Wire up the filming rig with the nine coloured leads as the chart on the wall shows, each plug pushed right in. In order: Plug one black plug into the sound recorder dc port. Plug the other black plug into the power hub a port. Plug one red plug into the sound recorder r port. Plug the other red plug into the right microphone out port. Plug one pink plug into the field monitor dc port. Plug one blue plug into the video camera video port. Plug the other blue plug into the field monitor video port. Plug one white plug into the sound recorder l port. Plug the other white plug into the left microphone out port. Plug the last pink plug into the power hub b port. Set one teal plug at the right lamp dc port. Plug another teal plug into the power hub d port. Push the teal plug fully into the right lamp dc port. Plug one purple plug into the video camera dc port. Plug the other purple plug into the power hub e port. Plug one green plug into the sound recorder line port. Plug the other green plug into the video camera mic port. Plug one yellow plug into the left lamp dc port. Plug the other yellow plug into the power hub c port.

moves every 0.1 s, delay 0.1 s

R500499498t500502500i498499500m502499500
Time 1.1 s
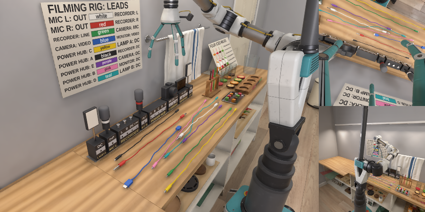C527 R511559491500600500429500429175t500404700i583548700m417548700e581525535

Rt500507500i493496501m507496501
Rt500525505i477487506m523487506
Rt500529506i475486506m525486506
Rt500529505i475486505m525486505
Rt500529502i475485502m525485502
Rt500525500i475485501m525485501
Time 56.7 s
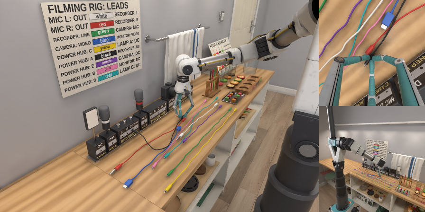C527 R528642504500600500406500535006t500486699i506504699m494503700e614547486

R490499503
R494495501t500504500
R497489499t500505500
R497481497
R497475497t500499500e502489506
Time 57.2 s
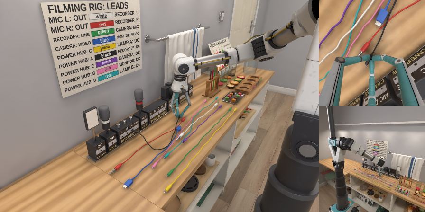C527 R524641505500600500406500535004t500489700i506504699m494503700e612547486

R497475496t500497500
R498480496
R499488496
hold
R500498498
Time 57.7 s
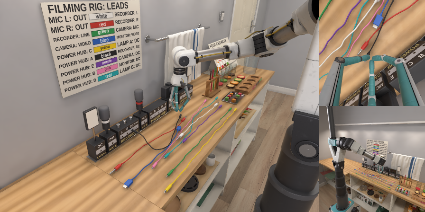C527 R523632504500600500406500535005t500487700i506504699m494503700e612543488

hold
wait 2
Rt500495499
hold
Rt500494500
Rt500492501
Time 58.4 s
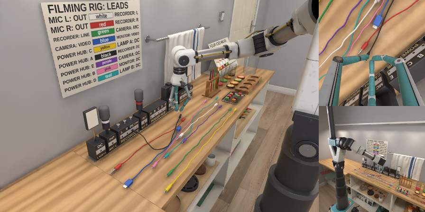C527 R523632504500600500406500535008t500483699i506504699m494503700e612543488

hold
hold
hold
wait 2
R501504500500498500500
R502510502500496500500
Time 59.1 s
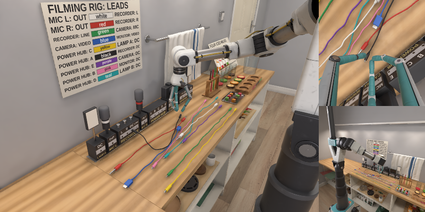C527 R523632504500600500406500535013t500476700i506504699m494503700e612543488

R503518503500494500500
R503521504500494500500
R502521503
R501518501501498500500
R500514499
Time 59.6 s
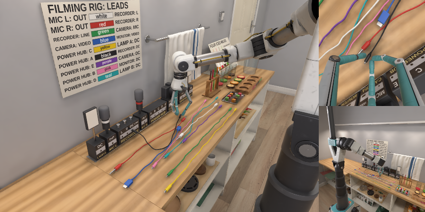C527 R524641506500600499404501528013t500476700i506504699m494503700e611546486

R500509498
R500504499
R501502499
Rm501501501
Rt500501500i499500501
